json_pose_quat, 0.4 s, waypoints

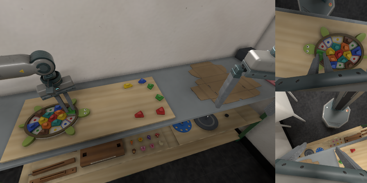R 439 -242 263, 0 0 -100, 0 100 0, 128. L 461 426 56, 0 0 -100, -70 71 0, 17. Base. Camera 134 17 572, 69 14 -71, 20 -98 0
{"right": {"position": [0.439, -0.242, 0.263], "rotation": [0.001, 0.000, -1.000, 0.001], "gripper": 0.128}, "left": {"position": [0.461, 0.426, 0.056], "rotation": [0.000, -0.378, 0.926, 0.001], "gripper": 0.017}, "base": [0.000, 0.000, 0.000]}

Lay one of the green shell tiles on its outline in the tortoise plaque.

{"right": {"rotation": [0.001, 0.000, -1.000, 0.000]}, "left": {"position": [0.461, 0.425, 0.045], "gripper": 0.000}}
